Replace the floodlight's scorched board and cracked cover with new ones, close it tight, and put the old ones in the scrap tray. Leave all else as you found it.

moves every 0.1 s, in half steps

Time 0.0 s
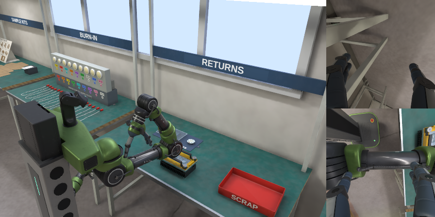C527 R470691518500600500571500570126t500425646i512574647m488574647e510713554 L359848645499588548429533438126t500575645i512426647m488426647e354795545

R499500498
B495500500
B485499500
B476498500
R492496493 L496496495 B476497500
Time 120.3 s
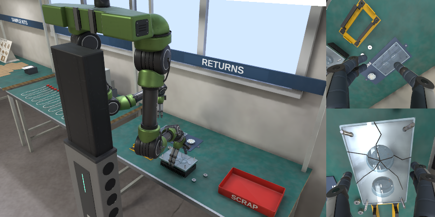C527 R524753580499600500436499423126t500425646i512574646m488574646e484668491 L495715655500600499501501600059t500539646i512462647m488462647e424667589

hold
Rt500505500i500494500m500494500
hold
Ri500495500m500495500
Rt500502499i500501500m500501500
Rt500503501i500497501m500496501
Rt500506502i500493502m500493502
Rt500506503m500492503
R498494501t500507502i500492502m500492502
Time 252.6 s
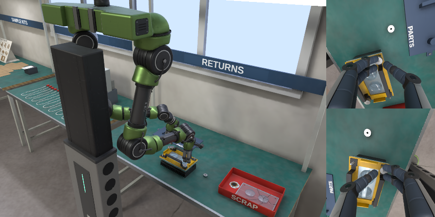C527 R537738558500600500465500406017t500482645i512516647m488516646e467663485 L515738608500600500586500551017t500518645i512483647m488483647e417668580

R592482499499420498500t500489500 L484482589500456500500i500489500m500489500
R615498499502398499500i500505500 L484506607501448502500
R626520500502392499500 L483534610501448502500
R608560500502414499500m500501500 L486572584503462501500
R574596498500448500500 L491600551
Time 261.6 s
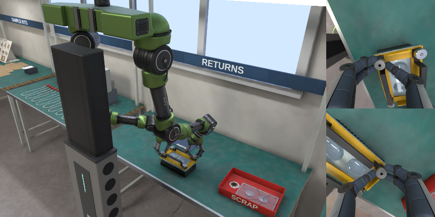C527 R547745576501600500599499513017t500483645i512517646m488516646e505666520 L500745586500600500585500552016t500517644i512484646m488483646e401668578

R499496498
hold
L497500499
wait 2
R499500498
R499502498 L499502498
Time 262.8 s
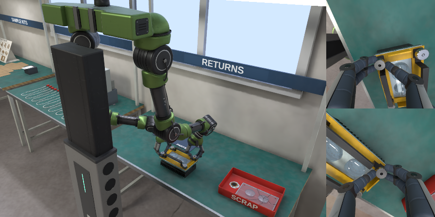C527 R547747576500600500599499513017t500483645i512517646m488516646e505666520 L500747586500600500585500552016t500517644i512484646m488483646e401668578

R499506498 L498506501
R499504498 L500504500
R499502498i500491497m500494499 L499502498
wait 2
Rt500507498i500494498m500496499 Lt500495499i500504499m500505499
R501498497t500502499i500498499m500499499 L497498499t500499500i500501500m500501500
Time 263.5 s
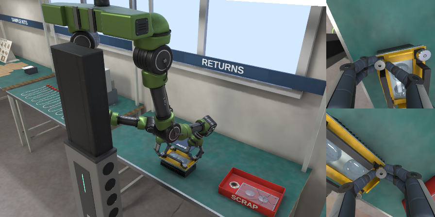C527 R547748576501600500599499513017t500482645i512517646m488516646e505666521 L500748586500600500585500552016t500517644i512484646m488483646e402668578

R501492497t500499500i500501500m500501500 L497492499t500501500i500499500m500499500
R499486498t500498500i500502500m500503500 L497488499t500502500i500497500m500498500
R499478498t500497500i500504500m500504500 L500480500t500502500i500497500m500497500
R497474499 L499474498
R497474499 L497474499
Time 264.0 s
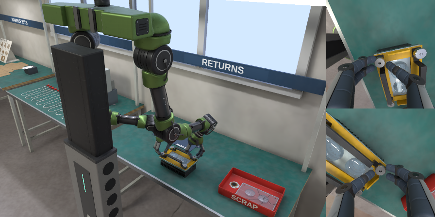C527 R547744576501600500599499513025t500478645i512520646m488519646e504666520 L500744586500600500585500552022t500520645i512481646m488480646e401668578

R497480499502500499500t500499500i500502500m500503500 L497480499t500501500i500497500m500499500
R497486499t500499500 L497486499t500502500m500498500
R497492499 Lt500503501i500497501
Rt500499500i500501500
hold
hold
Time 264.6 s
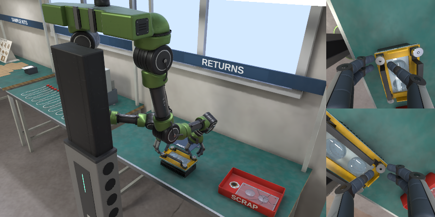C527 R547742576501600501599499513028t500477645i512522646m488522646e503667519 L500742586500600500585500552028t500523646i512478647m488478646e400668578

R496498500504490494500t500504500i500496500m500497500 L500498500502516499500t500496500i500505500m500503501
R493498499506484490500m500496500 L501498502502524499500t500495500i500506500m500504501
R493498499506484490500t500505500i500496500 L499498503502492499500t500495500i500506500
Rt500505500i500496500m500496500 L498498501500442500500t500495500i500506500m500506500
Rt500504500i500496500m500496500 L497500499500394500500t500495500i500506500m500506500
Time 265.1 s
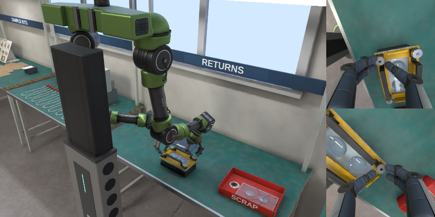C527 R546742576505600505598494521018t500483645i512517646m488517646e501667517 L500742586500600500579500561016t500517646i512485647m488483647e401668578

Rt500505500i500496500m500496500 L498500501500366500500t500495500i500506500m500506500
Rt500505500i500496500m500496500 L501498502502352499500t500495500i500506500m500506500
R499500498i500496500m500496500 L498498501502346499500t500495500i500506500m500506500
Rt500505500i500496500m500496500 L497496499503344501500t500495500i500506500m500506500
Rt500505500i500496500m500496500 L495498498503344501500t500495500i500505499m500506499
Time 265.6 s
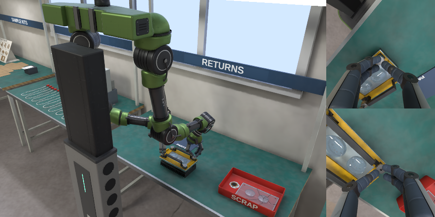C527 R547742576505600505598494521005t500489645i512512646m488512646e501667517 L500742586501600499486501599000t500510646i512493647m488492647e415668577

Rt500505500i500496500m500496500 L495496498499346498500i500502499m500503499
Rt500505500i500496500m500496500 L493498499495348489500t500496498i500504498m500504498
R497500499504474494500i500495500m500496500 L490498498491350480500t500493497i500506498m500506498
R496500495509428481500i500495500m500496500 L488500497486350471500t500490495i500509497m500508497
R493500494510386473500i500499500m500500501 L488500497485350472500t500494497i500506498m500505498
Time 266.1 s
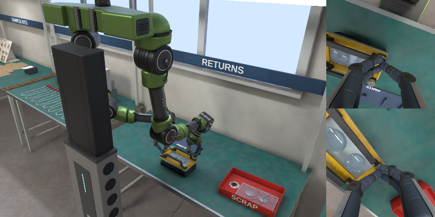C527 R547743576509599509591488541000t500495645i512506647m488506646e500667516 L499743585514599500407513534000t500505644i512498646m488497645e424667578

R495498494503360474500t500504498i500498499m500498499 L490500498483348482500t500499500i500501500m500501500
R498496496492350484500t500508496i500495497m500495497 L496498497482348500500
R502498499478348495500t500511495i500492497m500492497 L504498498483348519500t500499500
R506498504468348502500t500507497i500495498m500495498 L510498498482350528500
R507498506465350505500t500501500i500499500m500499500 L509498500482350528500
